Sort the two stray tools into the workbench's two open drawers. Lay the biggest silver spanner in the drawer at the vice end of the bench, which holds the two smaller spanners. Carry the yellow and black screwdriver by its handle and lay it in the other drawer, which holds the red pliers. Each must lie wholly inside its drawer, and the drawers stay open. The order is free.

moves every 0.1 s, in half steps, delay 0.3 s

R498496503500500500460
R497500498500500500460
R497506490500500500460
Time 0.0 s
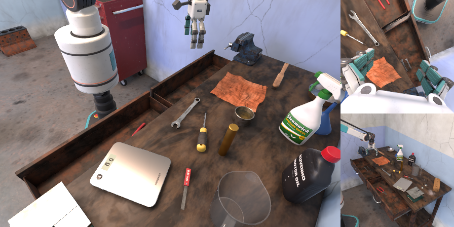C546 R526584439500600500488500599120e429472489

R496518475500496500460
R494530461500490500460
R494538451500482500470
R493540445500474500500
R493540445498468499500
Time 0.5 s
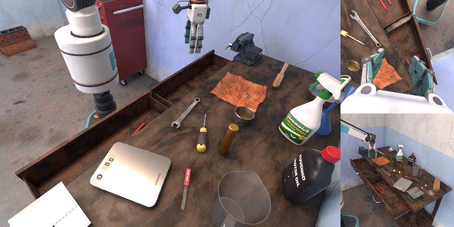C546 R526588435500600500485500599080e431473487

R495540446498468499500
R493540445500468500500
R493540445500468500500
R494538448498468499500
R494540448498468499500
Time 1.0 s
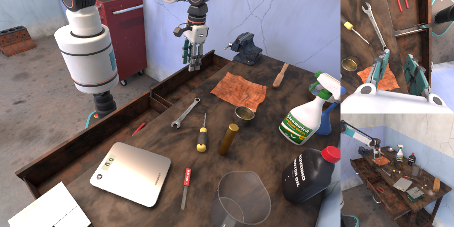C546 R525601418500600501456499590050e439482476

R494540448497468500500
R495542449499468502500
R494546451500468500500
R494550451498470499500
R493552455498476499500
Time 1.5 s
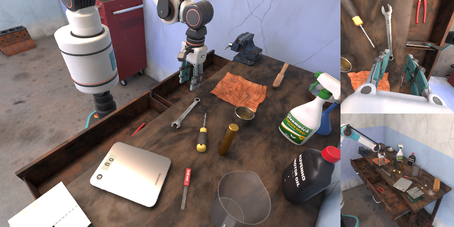C546 R524612404500600500433500574050e443489468

R495552464500484500500
R496542475
R497526488
R497512498498500499500
hold
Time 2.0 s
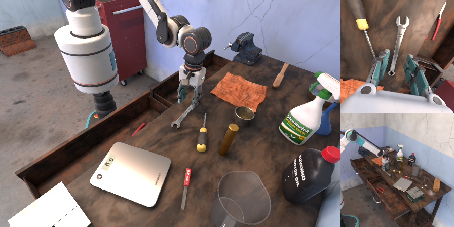C546 R523629391500600500418500557050e449502456

hold
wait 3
R498494503
hold
hold
hold
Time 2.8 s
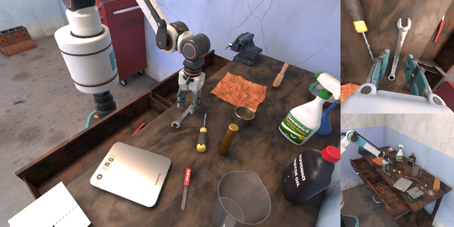C546 R523631391500600500418500557050e449503455

R497504500
R497512500
R497524500
R497530500500498500500
R499524502
R499514502
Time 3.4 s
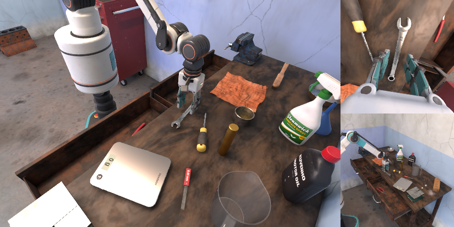C546 R523633391500600500418500557050e450505455

hold
hold
R497496500500500500460
R499496502500500500460
R499496502500500500460
